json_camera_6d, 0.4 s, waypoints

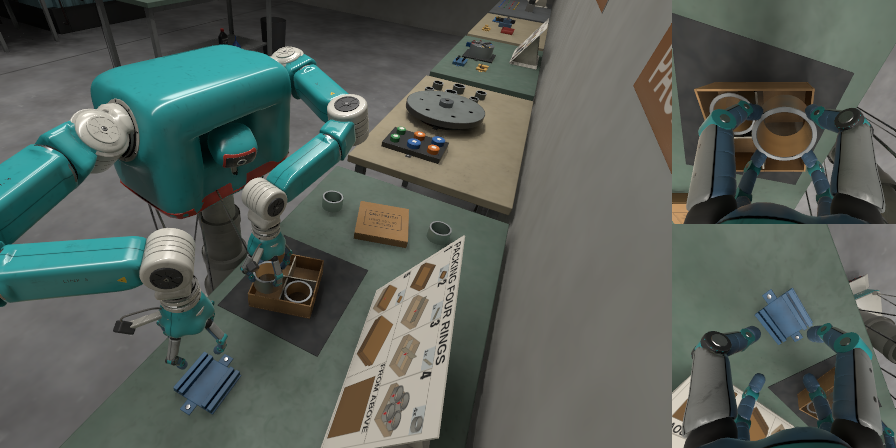R -251 211 657, -7 75 65, 26 -62 74, 70, tips 0 -42 123, 41 0 123, 0 42 123, -41 0 123. L -161 112 871, -9 76 65, -82 32 -48, 62, tips 0 39 123, 38 0 123, 0 -37 123, -37 0 123. Base. Camera 766, 9 -75 -65
{"right": {"position": [-0.251, 0.211, 0.657], "rotation": [-0.964, -0.223, 0.148, 0.257, -0.620, 0.741], "gripper": 0.070, "thumb": [0.000, -0.042, 0.123], "index": [0.041, 0.000, 0.123], "middle": [0.000, 0.042, 0.123], "ring": [-0.041, 0.000, 0.123]}, "left": {"position": [-0.161, 0.112, 0.871], "rotation": [0.569, 0.570, -0.593, -0.818, 0.317, -0.481], "gripper": 0.062, "thumb": [0.000, 0.039, 0.123], "index": [0.038, 0.000, 0.123], "middle": [0.000, -0.037, 0.123], "ring": [-0.037, 0.000, 0.123]}, "base": [0.000, 0.000, 0.000]}

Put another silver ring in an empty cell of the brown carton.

{"right": {"position": [-0.251, 0.211, 0.657], "rotation": [-0.964, -0.223, 0.148, 0.257, -0.620, 0.741], "gripper": 0.070, "thumb": [0.000, -0.042, 0.123], "index": [0.041, 0.000, 0.123], "middle": [0.000, 0.041, 0.123], "ring": [-0.041, 0.000, 0.123]}, "left": {"position": [-0.163, 0.131, 0.886], "rotation": [0.569, 0.569, -0.593, -0.818, 0.317, -0.480], "gripper": 0.047, "thumb": [0.000, 0.022, 0.119], "index": [0.015, 0.003, 0.116], "middle": [0.001, -0.015, 0.117], "ring": [-0.014, 0.003, 0.116]}, "base": [0.000, 0.000, 0.000]}
